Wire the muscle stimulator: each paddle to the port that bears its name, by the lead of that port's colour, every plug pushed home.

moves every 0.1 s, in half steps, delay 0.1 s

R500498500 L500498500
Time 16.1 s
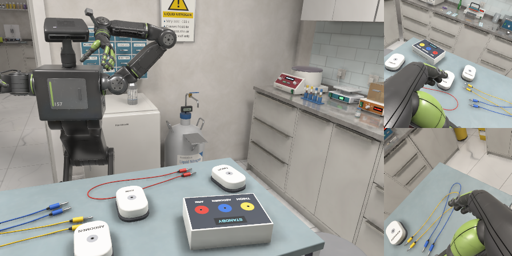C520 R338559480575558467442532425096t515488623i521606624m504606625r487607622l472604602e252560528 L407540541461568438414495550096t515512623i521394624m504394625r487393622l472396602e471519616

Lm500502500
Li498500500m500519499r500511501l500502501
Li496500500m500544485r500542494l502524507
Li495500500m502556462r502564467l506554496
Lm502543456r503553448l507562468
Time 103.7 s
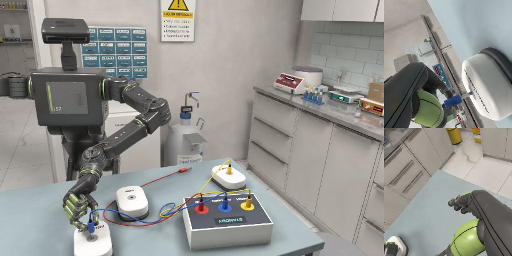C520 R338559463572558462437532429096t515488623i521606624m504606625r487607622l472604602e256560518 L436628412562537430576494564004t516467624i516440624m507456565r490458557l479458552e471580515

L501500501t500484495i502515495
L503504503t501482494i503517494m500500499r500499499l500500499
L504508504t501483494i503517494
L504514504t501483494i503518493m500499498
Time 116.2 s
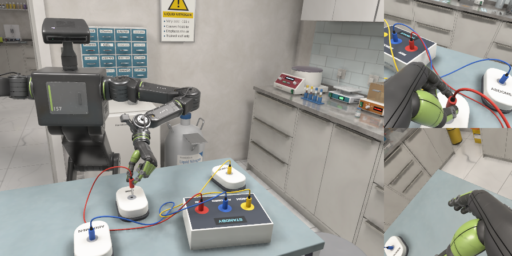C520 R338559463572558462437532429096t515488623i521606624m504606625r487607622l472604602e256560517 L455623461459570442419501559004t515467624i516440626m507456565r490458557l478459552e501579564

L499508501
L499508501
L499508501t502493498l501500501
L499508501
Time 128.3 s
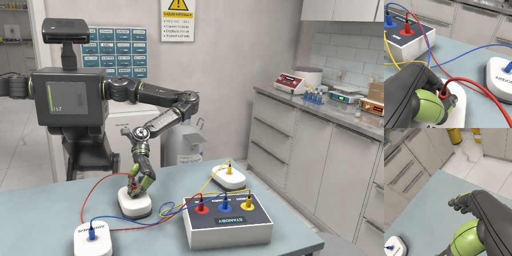C520 R338559463572558462437532429096t515488623i521606624m504606625r487607622l472604602e256560517 L454635460457570443420499559000t523452619i517448623m507455563r490457556l478458551e500583561

L500498503t500501500i500499500
L500498503t500503500i500497500
Lt500504499i500496499
Lt496511502i499492500m500501505r500501504l501502503
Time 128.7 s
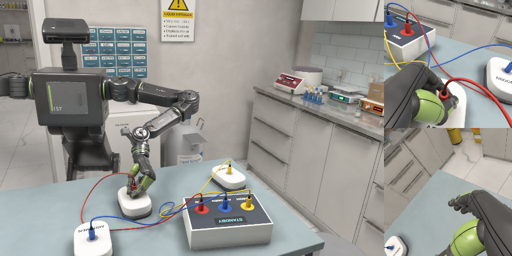C520 R338559463572558462437532429096t515488623i521606624m504606625r487607622l472604602e256560517 L454635460457570442419500559000t523455620i516446624m507455563r490457556l478458551e500582560

L500496503t495513504i499491501m500501504l500501503
L501494504t494512504m500501508r500502507l501502505
L503490506t495508503i499496501m499500504l500501503
L504488507i499498501m499499504r500500504l500500502
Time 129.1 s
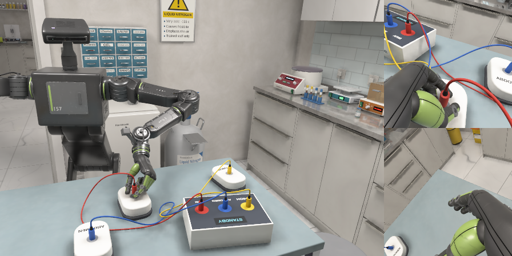C520 R338559463572558462437532429096t515488623i521606624m504606625r487607622l472604602e256560517 L454634461457570442419500559006t519467623i516437625m507456567r490459560l478459554e501582561

L506484509m500500502r500500502l500500502
L508482509t499501500m500500502r500500502
L508482509m500500502r500500502
L506486509m500500502r500500502l501500501
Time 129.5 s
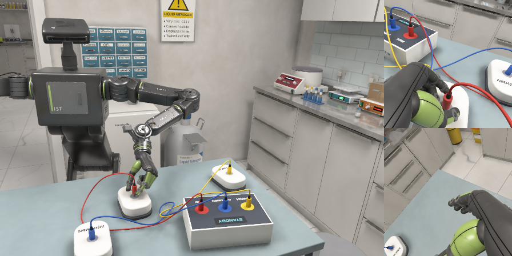C520 R338559463572558462437532429096t515488623i521606624m504606625r487607622l472604602e256560517 L456632462457570442419500559011t515471624i515434626m506456571r490459564l478460557e501581563

Lm500500502l501500501
hold
Ll500501501
hold
Lt500496501i501507500
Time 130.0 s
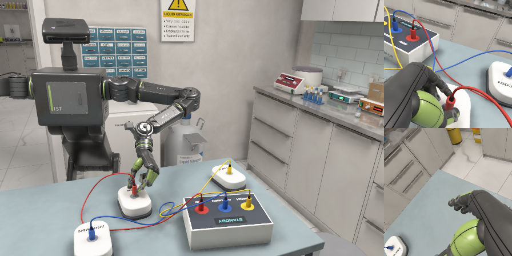C520 R338559463572558462437532429096t515488623i521606624m504606625r487607622l472604602e256560517 L457630463457570442419500559011t515472624i515435626m506456574r490459566l479461559e501580565

L500496503
L500494503t500495500i501507500
Lt500494500i501507500
Lt500496499i500504499
